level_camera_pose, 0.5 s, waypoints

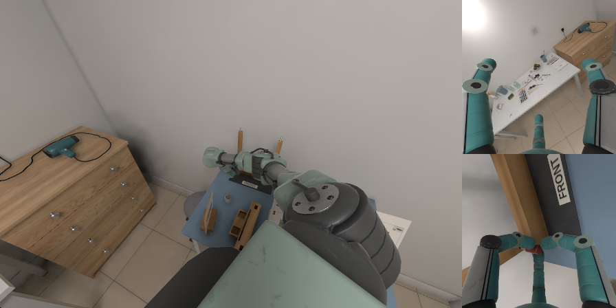R 32 713 653, 49 76 42, -82 57 -8, 11, tips 0 -15 132, 10 5 131, -12 7 132. L -537 124 -397, -76 30 57, 61 4 79, 142, tips 0 82 147, 71 -41 147, -71 -41 147. Base. Head -48 43. Camera 789, 0 68 73, 100 0 0
R508678413549576542418557492011t500500500i500500500m500500500 L366531151424530557561504579142t500500500i500500500m500500500 B500500500 E500500

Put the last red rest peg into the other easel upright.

R508679415550576542418557493000t500504497i499499499m503495497 B500500501 E505498
